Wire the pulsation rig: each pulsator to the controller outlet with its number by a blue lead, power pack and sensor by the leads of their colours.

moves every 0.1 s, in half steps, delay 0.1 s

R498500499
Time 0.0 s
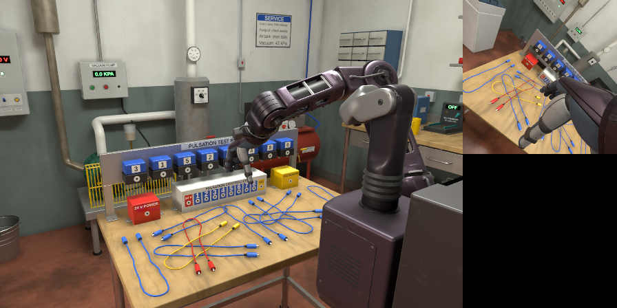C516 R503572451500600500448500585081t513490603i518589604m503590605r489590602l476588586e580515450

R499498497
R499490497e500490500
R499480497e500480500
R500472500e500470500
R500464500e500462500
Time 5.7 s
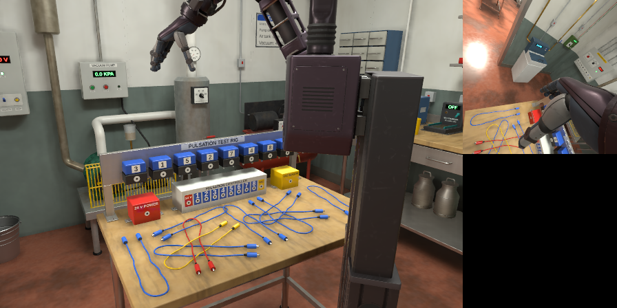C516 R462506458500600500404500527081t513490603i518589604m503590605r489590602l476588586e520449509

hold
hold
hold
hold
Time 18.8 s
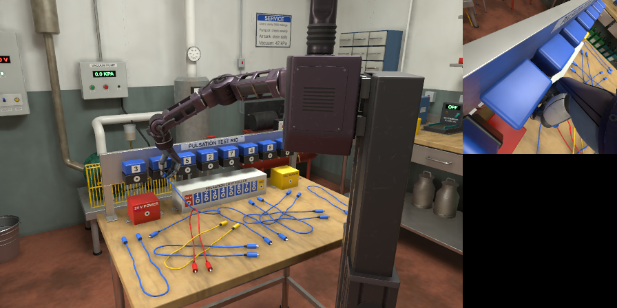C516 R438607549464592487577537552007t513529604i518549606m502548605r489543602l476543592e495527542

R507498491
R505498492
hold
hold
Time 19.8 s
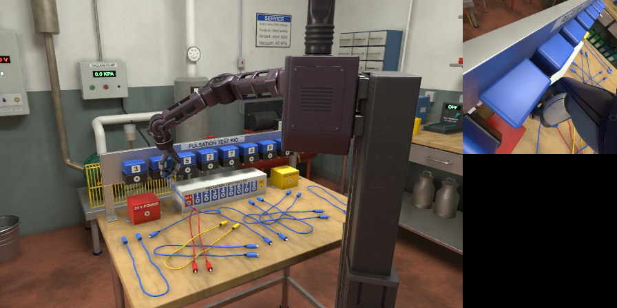C516 R438607548464592487577537552007t514528604i518549606m502548605r489543602l476543592e495527543

Rt499502498i500503498m501507499r500509500l499511500
Rt498491500i501510499m501511500r500513500l500517500
Rt499489500i501510499m501510500r501510500
R503498497t499489501i500508500m500506501r500510500
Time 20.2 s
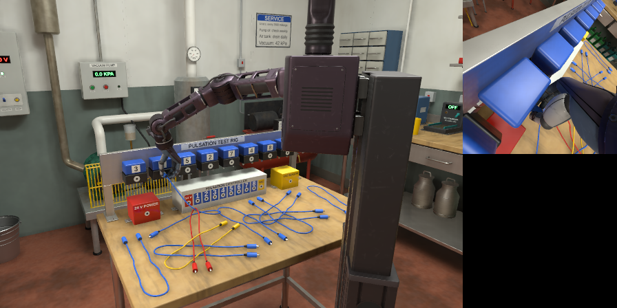C516 R438607548464592487577537552022t513523604i518557605m504558605r489555602l476559592e495527543

Rt500496500i500503500r500506500l501503499
Rr500503500
Rt500501500i500499500
R504496494m500499500
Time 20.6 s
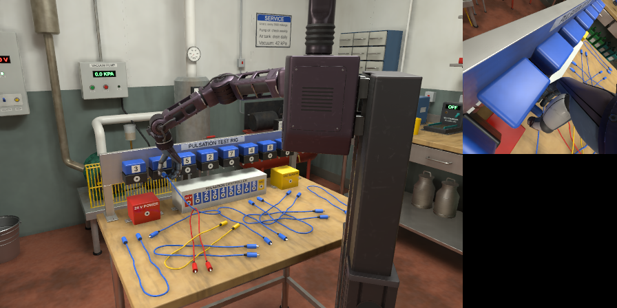C516 R438607548464592487577537552029t513518604i518560605m503560605r490560602l477561591e495527543

R509490490
R517480487
R522472479500496500500
R527470464500490500500
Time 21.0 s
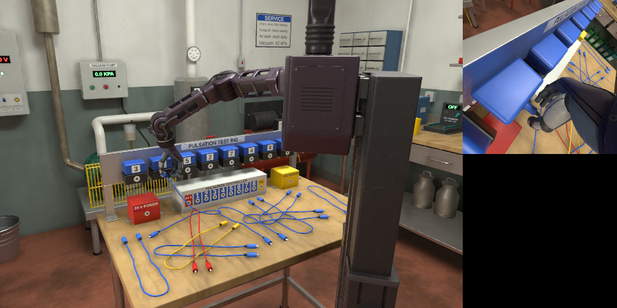C516 R441603546464592486576537553028t513519604i518560605m503559605r490560602l477561591e497523546

R527474452500478500500
R520486444500460500500
R510498441500446500500
R502506442502434499500
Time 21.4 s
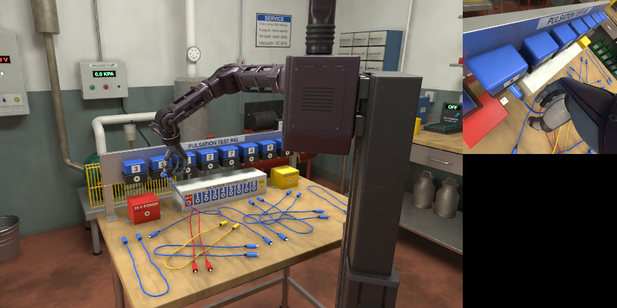C516 R445600535468592478560537571028t513519604i518560605m503559605r490560602l477562591e499519548

R498512443503426501500
R497514446503426501500
R499518445505426502500
R501524438510426503500e482504479
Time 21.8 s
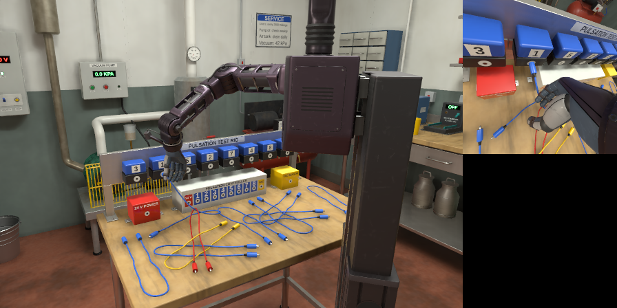C516 R445604523483593467514535592028t513519604i518560605m503559605r490560602l477562591e497519546

R504532430516426503500e472506465
R508538423523428504500e474524465
R511542419527430509500e475540460
R515546418527432516500e471538451
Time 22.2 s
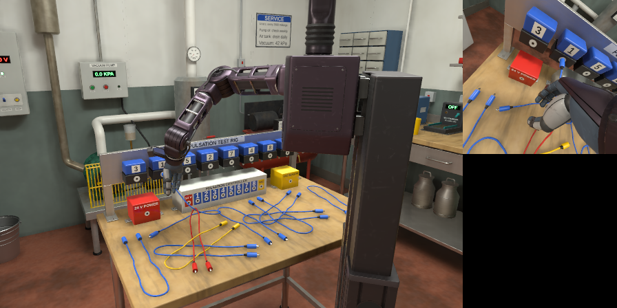C516 R447613506496598478457518589028t513519604i518560605m503559605r490560602l477562591e491524538

R515546420524434519500e472534446
R514548427523436521500e481544454
R505548445518442521500e489544464
R492548477513454517500e499540481
